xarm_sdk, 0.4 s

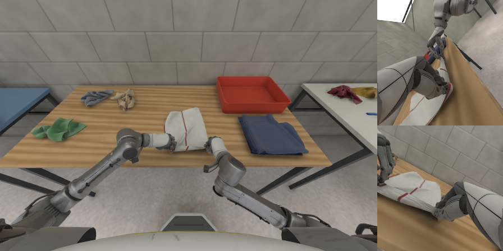R 490 -102 38, 41 19 -89, 91 1 42, 0, tips 18 47 134, 26 55 136, 9 54 136, -11 51 132. L 489 92 38, 30 -30 -91, -8 94 -33, 0, tips 17 -39 135, 25 -54 136, 9 -55 137, -12 -51 131. Base. Head 0 49. Camera 132 0 623, 66 0 -75, 0 -100 0
right.set_servo_cartesian([490.0, -101.6, 37.8, 154.9, -9.7, 95.2])
right.set_gripper_position(0)
right.move_thumb(17.9, 46.8, 134.4)
right.move_index(26.1, 55.2, 136.1)
right.move_middle(8.8, 53.9, 135.6)
right.move_ring(-11.4, 51.2, 131.6)
left.set_servo_cartesian([489.2, 92.1, 38.1, -159.7, 15.1, -169.7])
left.set_gripper_position(0)
left.move_thumb(16.5, -38.8, 135.2)
left.move_index(25.4, -53.9, 135.7)
left.move_middle(9.3, -54.8, 136.9)
left.move_ring(-11.7, -51.1, 131.0)
base.move(0.0, 0.0, 0.0)
head.move(0.1, 48.6)

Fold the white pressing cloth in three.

right.set_servo_cartesian([490.3, -102.3, 37.3, 155.0, -9.8, 95.2])
right.move_thumb(22.6, 81.3, 116.1)
right.move_index(19.3, 32.4, 124.8)
right.move_middle(5.2, 41.3, 129.1)
left.set_servo_cartesian([490.0, 93.5, 37.2, -160.0, 14.9, -169.7])
left.move_thumb(21.4, -77.1, 117.0)
left.move_index(18.7, -32.1, 124.4)
left.move_middle(5.4, -41.1, 129.6)
left.move_ring(-11.7, -51.8, 131.0)
base.move(-41.1, 0.0, 0.0)
